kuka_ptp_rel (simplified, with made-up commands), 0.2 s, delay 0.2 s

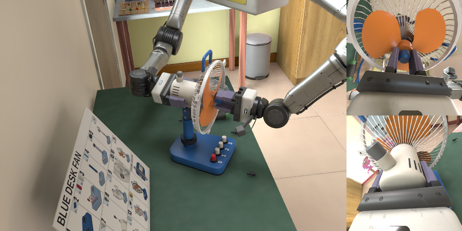R joints 38 -11 -42 56 103 -80 113, 446 216 238, -51 86 -7, 82 46 -34, 69. L joints 56 78 -109 107 -140 -52 107, 390 320 239, 51 -86 7, 0 8 100, 27. Torso joints 464. Base. Camera 983 1041 812, -42 -72 -55, -83 55 -9

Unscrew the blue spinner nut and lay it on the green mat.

R: GRIP(59.3)
L: PTP_REL {A1 1.52, A2 0.05, A3 -1.83, A4 -0.16, A5 0.06, A6 -0.43, A7 20.73}
L: GRIP(0.0)
SET_base({forward 0.0, left 0.0, turn_left -0.05})
